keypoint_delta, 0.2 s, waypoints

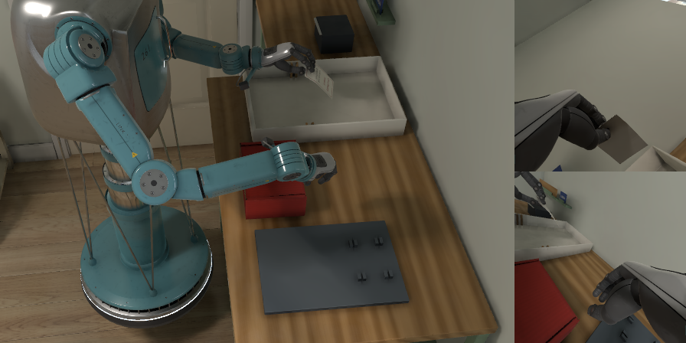R 151 1112 1014, -6 96 27, 89 -7 45, 16, tips 15 31 125, 21 62 125, 4 63 126. L 159 1057 1381, 87 48 -9, -48 88 4, 0, tips 15 -39 123, 21 -50 125, 4 -52 124. Base. Camera 2049, 1 73 68, 100 -1 0

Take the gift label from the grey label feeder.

R498496489515506471503507474t500500500i500500500m500500500 L498504448500497485500497485t501495498i500505498m500503499
